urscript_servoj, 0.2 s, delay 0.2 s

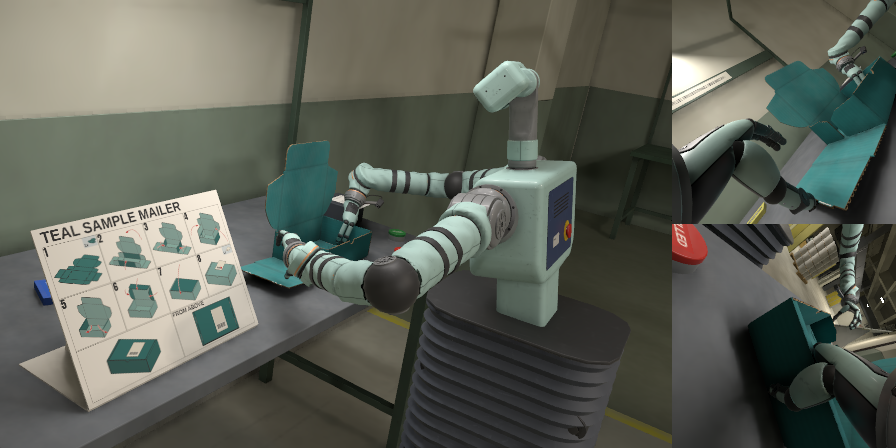R joints 66 45 -50 75 128 -84 -65, 565 -123 802, 22 12 -97, -42 91 2, 2, tips 16 36 103, 18 53 105, 4 48 105. L joints 3 82 -13 121 31 4 38, 483 283 880, 53 -39 -76, -61 45 -65, 70, tips 13 2 104, 17 -80 105, 4 -81 105. Torso joints 180. Base. Camera -280 1414 1441, 47 -82 -32, -84 -53 14
servoj([1.1515, 0.7865, -0.8756, 1.3086, 2.2380, -1.4592, -1.1274]) # right
rq_move(247) # right
set_thumb([0.016, 0.036, 0.103]) # right
set_index([0.018, 0.053, 0.105]) # right
set_middle([0.004, 0.048, 0.105]) # right
servoj([0.0478, 1.4266, -0.2296, 2.1108, 0.5324, 0.0613, 0.6588]) # left
rq_move(33) # left
set_thumb([0.013, 0.002, 0.104]) # left
set_index([0.017, -0.080, 0.105]) # left
set_middle([0.004, -0.081, 0.105]) # left
set_torso([0.180])
set_base([0.000, 0.000, 0.0000])

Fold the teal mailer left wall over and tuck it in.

servoj([1.1252, 0.7798, -0.8541, 1.2889, 2.2513, -1.4533, -1.1804]) # right
rq_move(255) # right
set_thumb([0.012, 0.054, 0.092]) # right
set_index([0.017, 0.039, 0.099]) # right
set_middle([0.004, 0.042, 0.102]) # right
servoj([0.0955, 1.3504, -0.3406, 2.0099, 0.4578, 0.1605, 0.5917]) # left
set_base([0.000, 0.000, -0.0001])
